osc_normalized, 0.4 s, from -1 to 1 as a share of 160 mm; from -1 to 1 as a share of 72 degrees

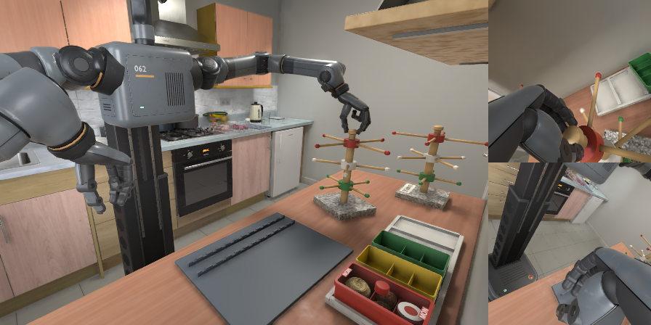R 387 -298 258, 0 0 -100, -40 91 0, 22, tips 17 28 123, 25 67 125, 6 66 125, -13 40 66. L 587 491 321, 0 5 -100, -97 -23 -1, 25, tips 17 -24 124, 25 -66 125, 6 -66 125, -14 -42 57. Base. Camera 873 -457 474, -62 72 -30, 76 65 0

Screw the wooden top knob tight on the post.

[0.000, 0.000, 0.000, 0.000, 0.000, 0.000, 0.54, 0.000, 0.000, 0.000, 0.000, 0.000, 0.000, 0.000, 0.000, 0.000, 0.000, 0.000, 0.000, -0.004, 0.000, -0.004, 0.000, -0.004, 0.091, 0.37, -0.009, 0.095, 0.020, 0.004, -0.062, 0.013, 0.000, -0.056, 0.014, -0.001, 0.007, 0.000, 0.000, 0.000, 0.000]
